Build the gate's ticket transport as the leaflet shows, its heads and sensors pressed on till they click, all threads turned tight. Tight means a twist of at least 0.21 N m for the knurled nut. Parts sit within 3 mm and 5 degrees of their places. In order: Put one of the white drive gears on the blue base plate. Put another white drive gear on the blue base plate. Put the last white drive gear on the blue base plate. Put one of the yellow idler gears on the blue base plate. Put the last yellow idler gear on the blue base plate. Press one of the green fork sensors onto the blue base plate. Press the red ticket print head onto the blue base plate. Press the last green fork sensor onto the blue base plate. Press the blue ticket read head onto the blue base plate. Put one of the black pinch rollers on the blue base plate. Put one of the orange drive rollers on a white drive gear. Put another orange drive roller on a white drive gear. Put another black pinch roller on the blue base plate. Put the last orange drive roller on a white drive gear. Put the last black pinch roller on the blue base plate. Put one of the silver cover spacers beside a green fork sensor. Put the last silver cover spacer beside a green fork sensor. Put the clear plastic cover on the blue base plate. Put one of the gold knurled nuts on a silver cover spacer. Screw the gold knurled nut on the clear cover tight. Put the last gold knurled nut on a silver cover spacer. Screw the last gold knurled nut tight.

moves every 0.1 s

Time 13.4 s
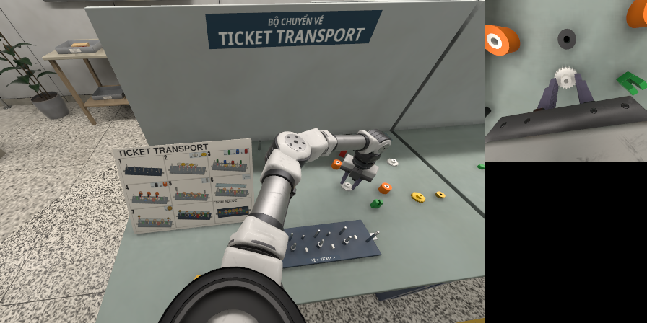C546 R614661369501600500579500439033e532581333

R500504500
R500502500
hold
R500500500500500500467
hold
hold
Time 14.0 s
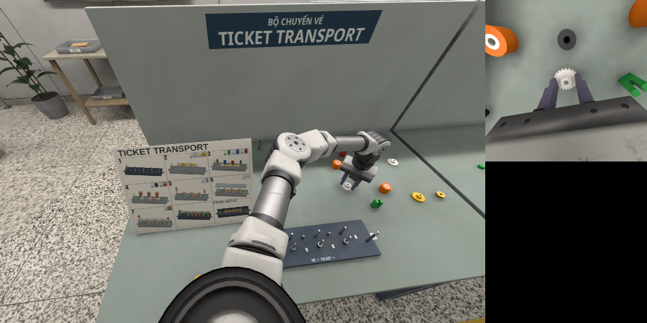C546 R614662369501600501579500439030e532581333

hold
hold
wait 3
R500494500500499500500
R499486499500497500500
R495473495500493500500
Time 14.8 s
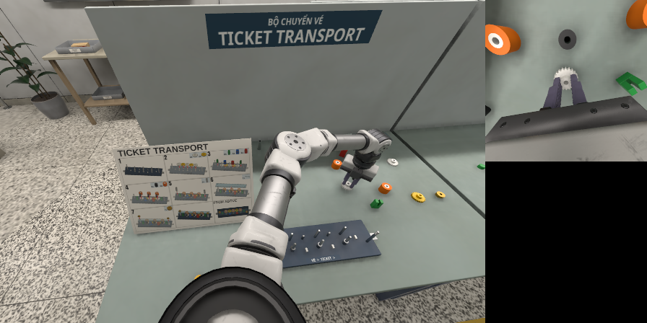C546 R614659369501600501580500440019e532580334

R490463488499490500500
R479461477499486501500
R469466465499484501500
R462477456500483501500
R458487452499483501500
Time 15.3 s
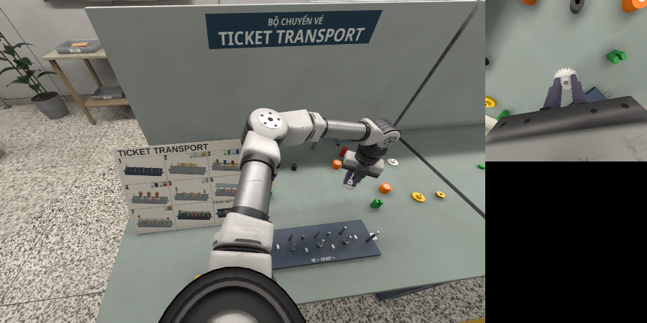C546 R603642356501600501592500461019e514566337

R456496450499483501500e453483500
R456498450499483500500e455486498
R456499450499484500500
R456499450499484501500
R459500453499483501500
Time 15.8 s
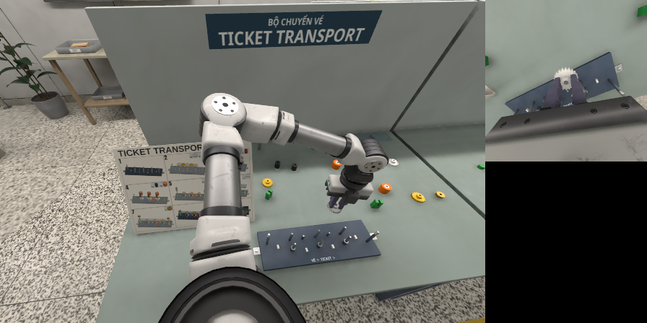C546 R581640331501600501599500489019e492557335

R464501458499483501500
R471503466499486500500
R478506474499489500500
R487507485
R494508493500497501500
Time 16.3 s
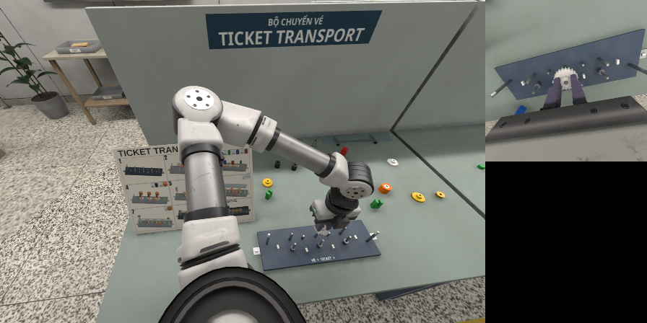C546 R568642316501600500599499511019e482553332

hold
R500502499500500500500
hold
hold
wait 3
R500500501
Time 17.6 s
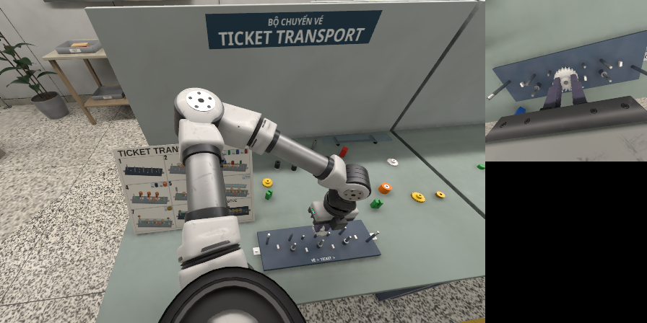C546 R567644316500600500599500512019e483554332

R500505501
R500506500
R500505500
R500506500
R500506500
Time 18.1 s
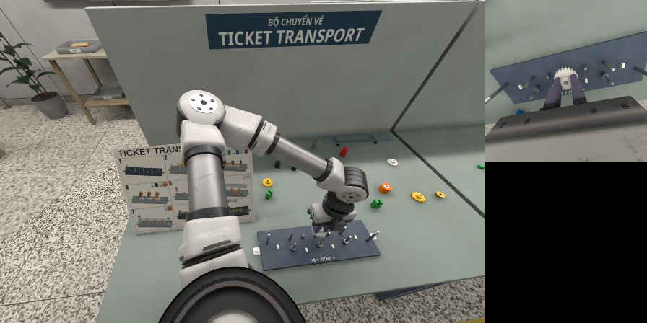C546 R567647316500600500599500512019e483555333

R501506500
R500505500
R500505501
R500506501
R500506500
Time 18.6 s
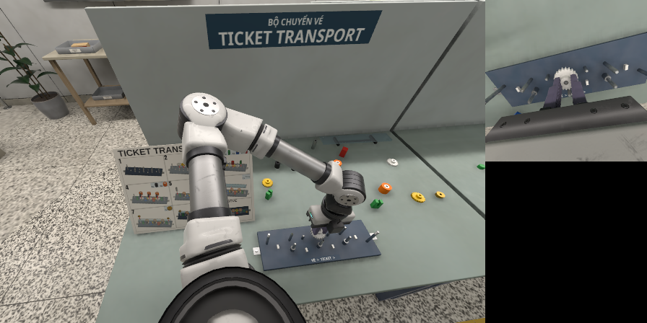C546 R567650316500600500599500512019e484557334

R500506500
R500506501
R500506501
R501505501
R501506501
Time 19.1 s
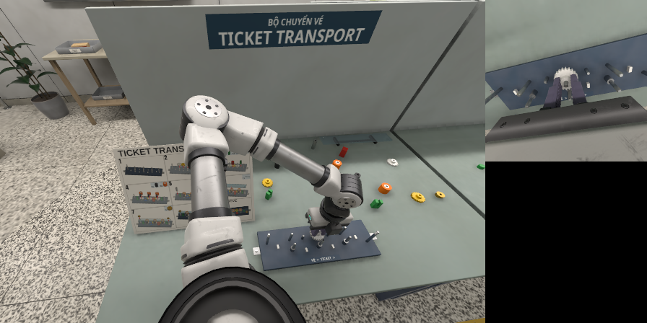C546 R567653316500600500599500512019e485559334

R501506501
R501506501
R501506501
R501506501
R501506501
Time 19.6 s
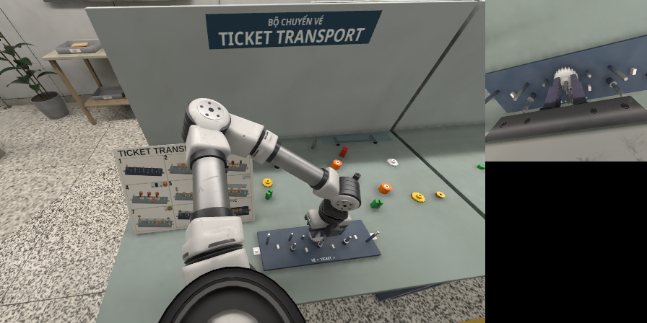C546 R567656316500600500599500512019e485560335

R501506501
R501506501
R501505501
hold
hold
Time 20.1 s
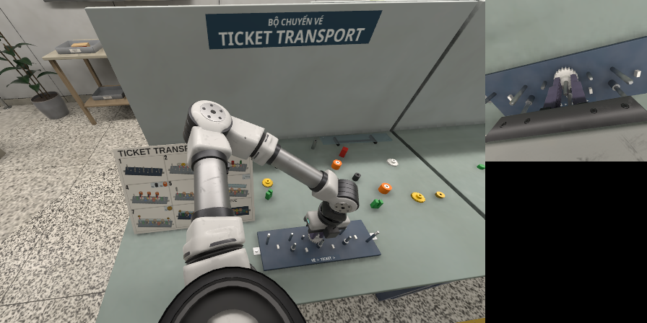C546 R567658316500600500599500512019e486562335

hold
R500500500500500500500
hold
hold
hold
R500500500500500500510
R500500500500500500508
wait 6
R501494500
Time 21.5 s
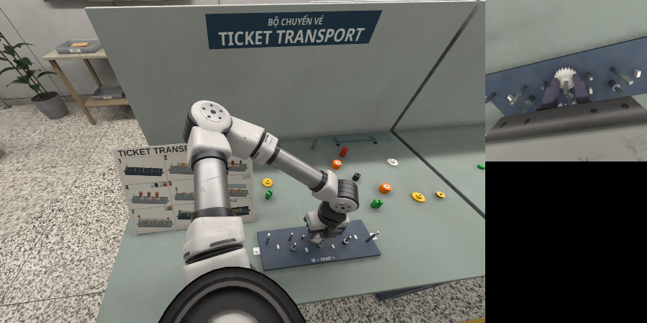C546 R567658316500600500599500512027e486562335

R501486501
R499473505
R498463512
R495460527499500499500
R493465542498500499506
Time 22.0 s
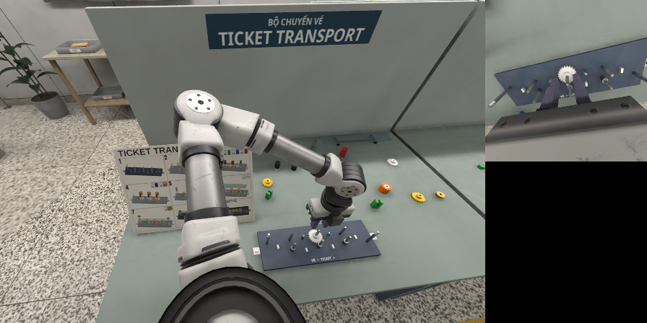C546 R567644321500600500599500512027e481554332

R490476554497500500500
R489486560497500500500
R487494563497500500500
R485497564498500499500
R480499562498500499500
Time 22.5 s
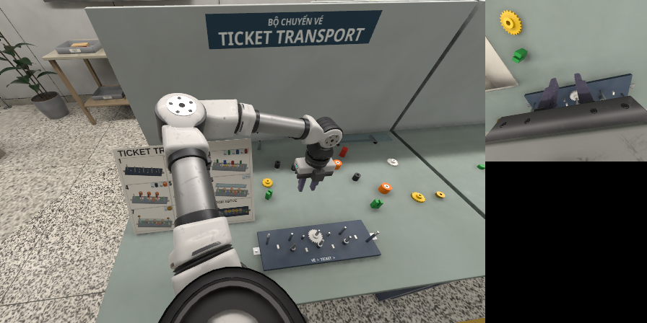C546 R560636351501600494599500512033e474556330

R474499560498499500500
R467498556498499500500
R461498551498500500500
R454498544498500499500
R449499538498500499500
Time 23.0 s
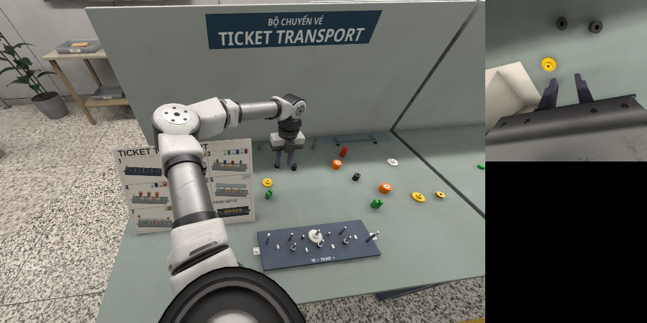C546 R545636377501599490599500512033e470561330

R443498530497500500500
R439498523497500500500
R437498515498500500500
R436499508498500500500
R435499503498500500500
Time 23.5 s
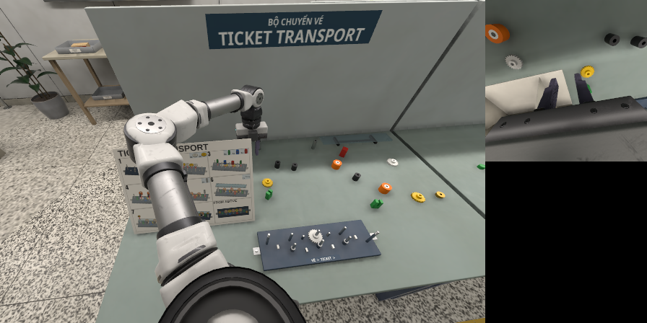C546 R515635389502599485599500512033e458563324

R435499500497500500500
R440500498497500500500
R446501498
R456503499498500500500
R466505499
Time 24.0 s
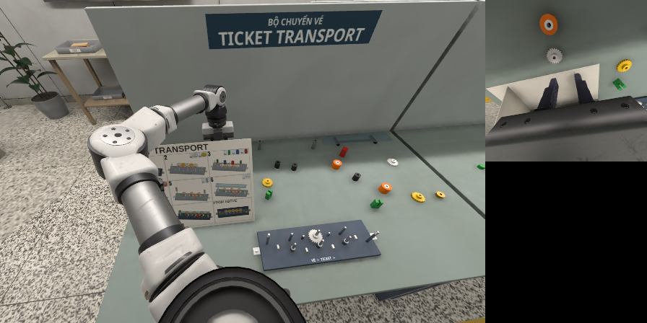C546 R482635389503598480599500512033e446564317

R480507499
R491508500
R498505500
hold
R500500500
hold
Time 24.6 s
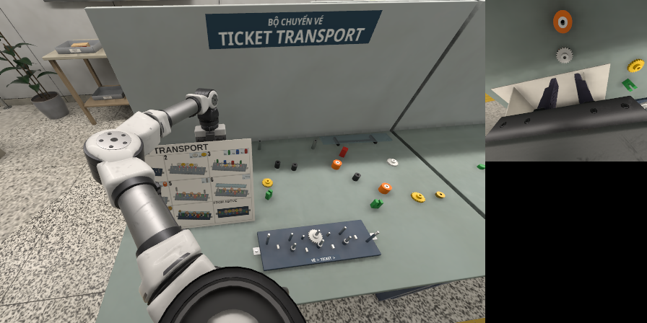C546 R477638389503598480599500512033e445566316

hold
Re504489501
Re509476502
R501500500e513470503
R501500500500499500500e515470503
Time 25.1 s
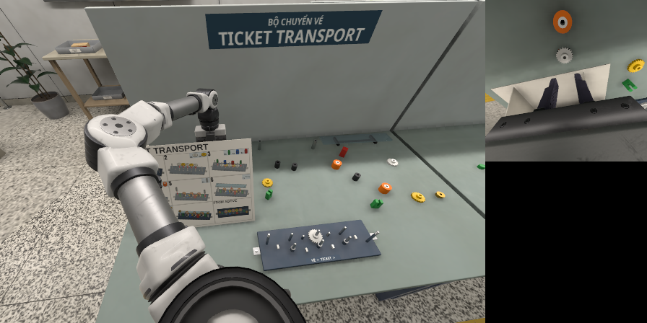C546 R477638389502598480599500512033e448558316

Re517472503
R499500500e519473504
Re520476504
Re520478504
Re515485503
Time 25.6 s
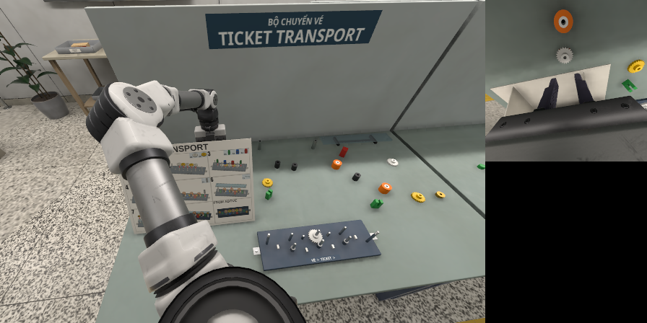C546 R477638389502598480599500513033e457545318

hold
hold
hold
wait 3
R500504500
R500510500e496509502
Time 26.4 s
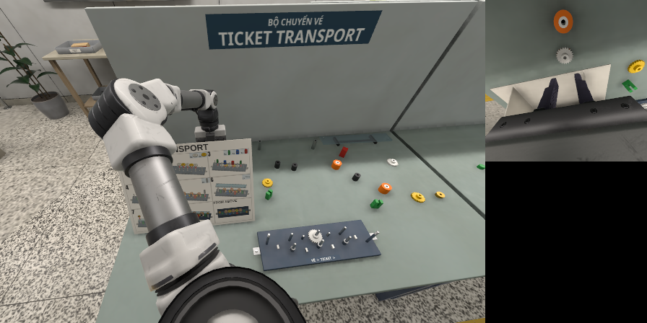C546 R477639389502598480599500513033e459544319

R501519500e490520503
R501527501e486529503
R501533501e486535504
R501535501e488536504
R501531501e492532504
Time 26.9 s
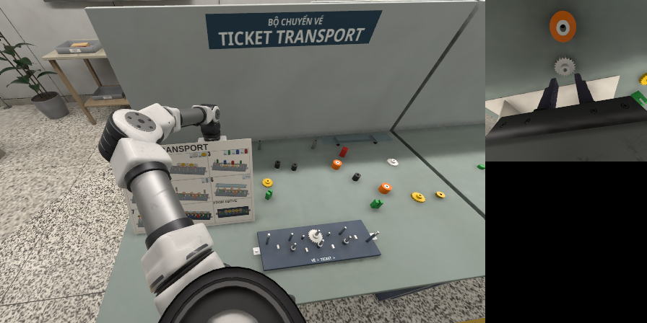C546 R477654389502598479599500513033e453558320

R500525501e496523503
R500516501
R501510500
hold
R500502500
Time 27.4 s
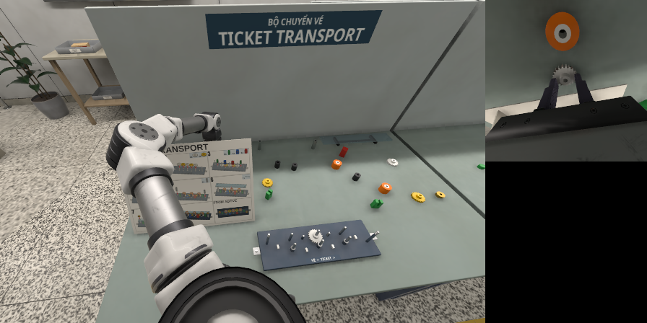C546 R478660389502598480599500513033e452565321

hold
R500500500500500499467
hold
R500500500500500500500
hold
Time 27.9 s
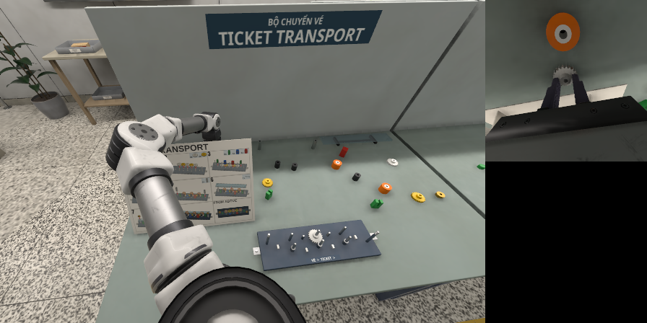C546 R478660389503598480599500513019e452565321

hold
hold
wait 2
R500493500
R501485499
R506472499
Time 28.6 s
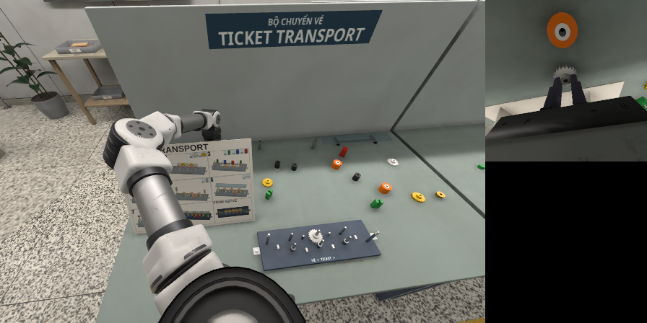C546 R478656389503598480599500513018e452563321

R515464499
R531462498
R546467496
R557479496
R562489495e520500513
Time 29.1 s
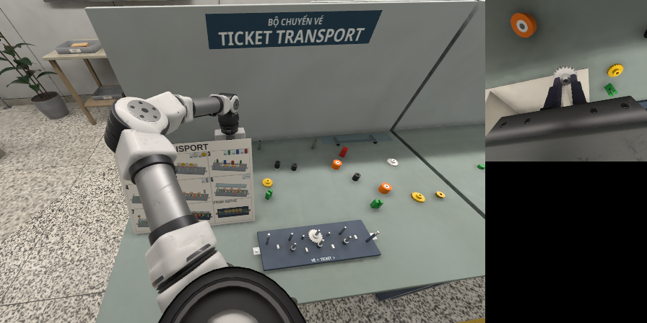C546 R498641388503598480599500513018e457553321

R565496492499500500500e521505514
R564498488
R563499482
R559499474
R554499465
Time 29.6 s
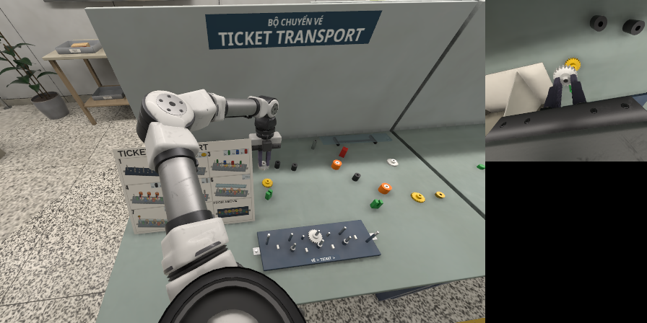C546 R530640378502598480599500513018e468553327

R547499457e508493501
R538499448e498497498
R529499442499501500500e490501496
R519499438e486501494
R511499436e482504493
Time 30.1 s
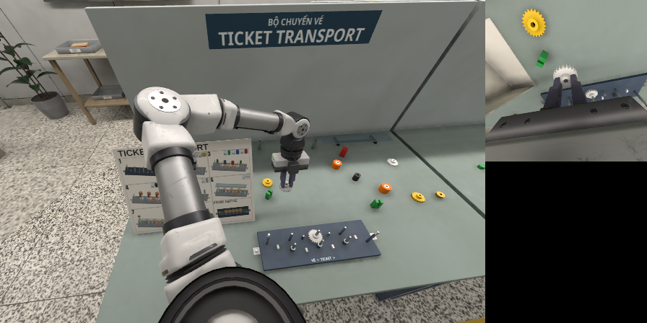C546 R546640350502598480599500512018e467550326

R504499434e479504491
R500499435e483499491
R498501439e484502492
R497502445e487509495
R498504455e492510498
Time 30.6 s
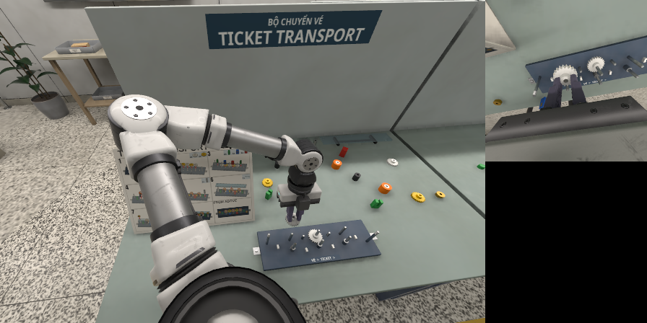C546 R546640320503598480599500512018e459552322

R498505467
R499507480
R499508490
hold
R500502500
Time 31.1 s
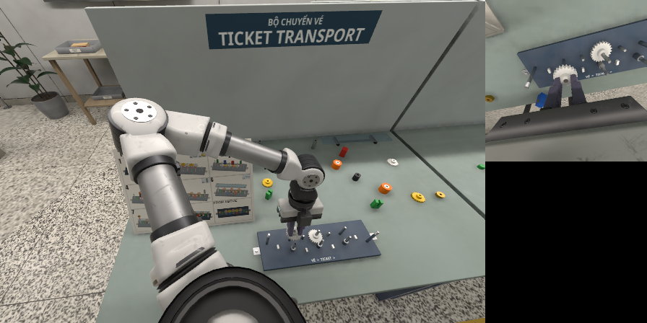C546 R546643312503598479599500512018e458554322

hold
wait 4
R500501501
R499502502
R499503502
R499504501
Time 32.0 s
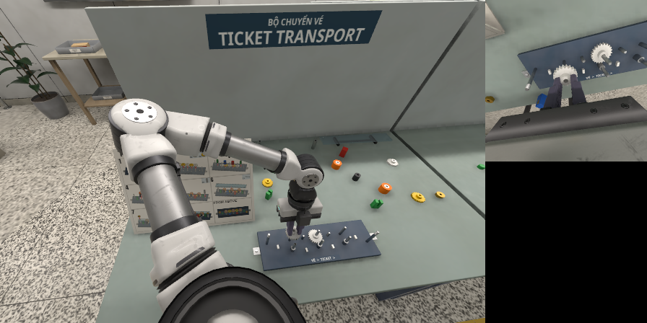C546 R545643313503598479599500512018e458554322

R500506500
R500506500
R500506500
R500505500
R500505500
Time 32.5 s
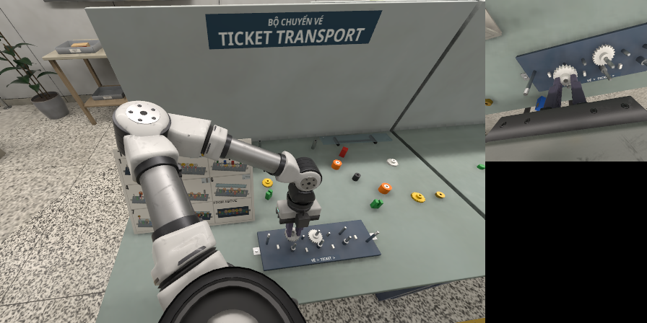C546 R545646313503598479599500512018e458555323

R500506500
R500506500
R500506500
R500505500
R500505500
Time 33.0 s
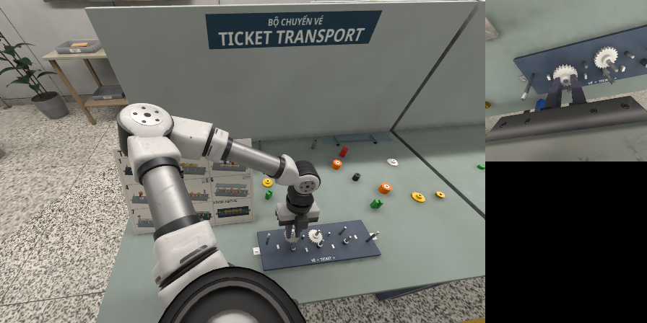C546 R545649313503598479599500512018e459557324

R500505500
R500506500
R500506500
R500506500
R500505500
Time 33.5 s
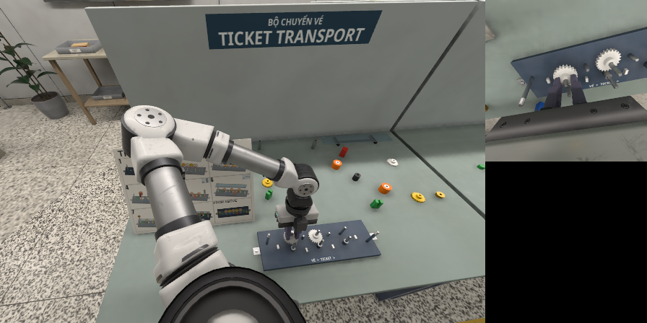C546 R545652313503598479599500512018e459559325

R500505500
R500506500
R500506500
R501505501
R501505501
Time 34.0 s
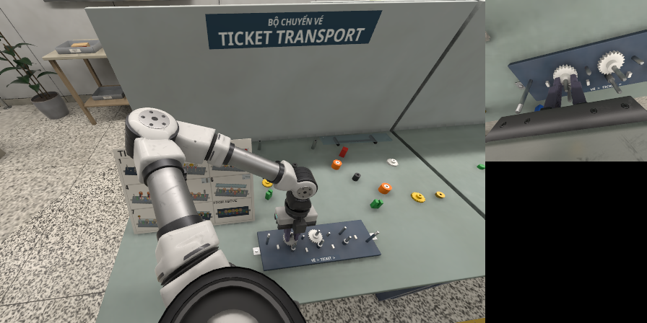C546 R545655313503598479599500512018e460560325

R500506500
R500506500
R500504500
R500502500
hold
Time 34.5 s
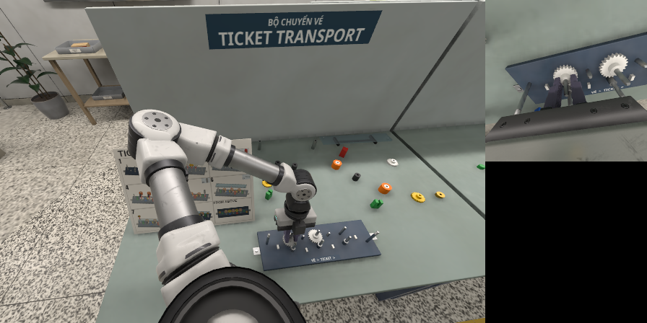C546 R545657313503598479599500512018e461561326

hold
R500501500500500500510
R500501500500500500509
hold
hold
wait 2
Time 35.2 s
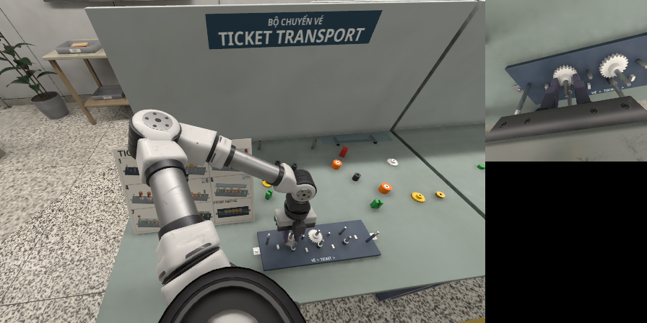C546 R545658313503598479599500512027e461561326

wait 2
R500494500
R500486500
R500474500
R500466500
R500464500
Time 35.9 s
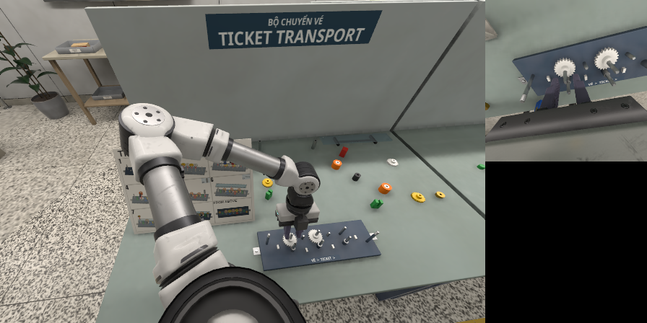C546 R545648313503598480599500512027e459556323

R500469499
R500478500
R500486500
R500493500
hold
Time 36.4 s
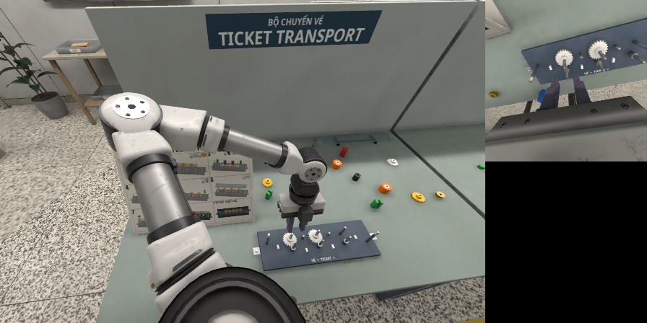C546 R545637313503598479599500512027e457550320

R500500500
hold
hold
B500498500
B500495500
B499492500
